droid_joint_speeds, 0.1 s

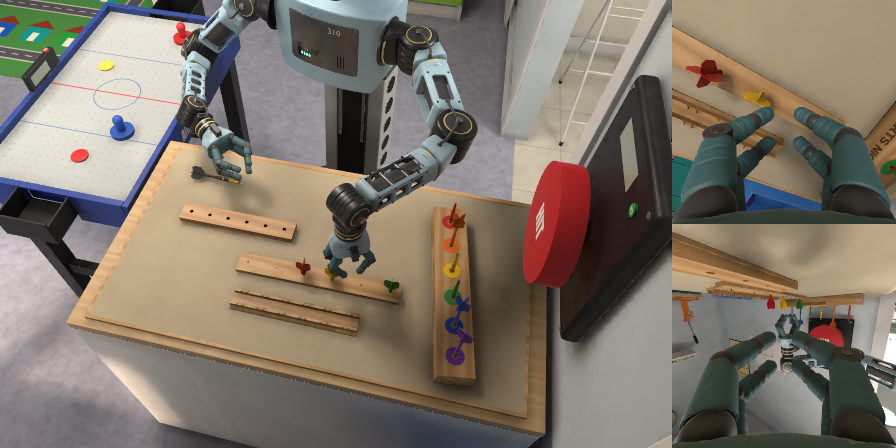R joints 8 46 -25 118 -76 38 31, 452 -51 121, 34 92 -19, -94 34 0, 15, tips 18 -16 131, 19 16 131, -19 16 131, -19 -16 131. L joints 83 45 -78 70 83 -96 -21, 566 314 107, -3 1 -100, -70 72 3, 20, tips 19 18 131, 19 -18 131, -19 -18 131, -19 18 131. Torso joints 639. Base. Camera 1136 592 1142, -51 -28 -81, -48 88 0

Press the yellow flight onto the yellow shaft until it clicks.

[0.00, 0.00, 0.00, 0.00, 0.00, 0.00, 0.00, 0.86, 0.000, 0.000, 0.000, 0.000, 0.000, 0.000, 0.000, 0.000, 0.000, 0.000, 0.000, 0.000, -0.05, -0.16, 0.04, -0.18, -0.05, 0.06, 0.47, 0.82, 0.000, 0.000, 0.000, 0.000, 0.000, 0.000, 0.000, 0.000, 0.000, 0.000, 0.000, 0.000, 0.000, 0.000, 0.000, 0.00]
